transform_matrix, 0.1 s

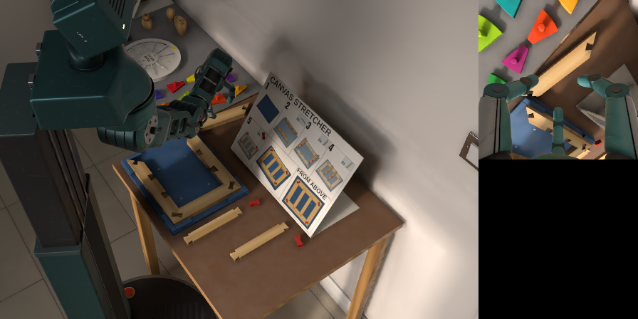R 280 531 91, 16 4 -99, 70 -71 8, 74, tips 0 -45 153, 39 23 152, -39 23 153. Base. Camera 244 -859 1457, 5 64 -76, 100 -8 0
matrix: 0.696 0.700 0.162 0.280 0.703 -0.710 0.044 0.531 0.146 0.083 -0.986 0.091; gripper: 0.074; thumb: 0.000 -0.045 0.153; index: 0.039 0.023 0.152; middle: -0.039 0.023 0.153
base: 0.000 0.000 0.000

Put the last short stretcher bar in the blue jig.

matrix: 0.842 0.534 0.074 0.291 0.534 -0.845 0.026 0.533 0.076 0.018 -0.997 0.094; index: 0.040 0.022 0.152; middle: -0.040 0.022 0.153
